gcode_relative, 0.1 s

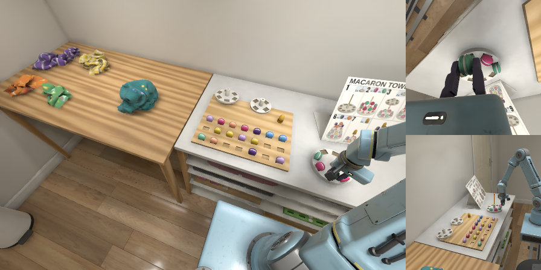R 410 -157 108, -1 0 -100, 43 90 0, 24. Base. Camera 8 209 712, 54 20 -82, 34 -94 0

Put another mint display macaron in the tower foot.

G91 G1 X11.1 Y-24.9 Z-0.5 A0.0 B0.0 C2.5 S18.0
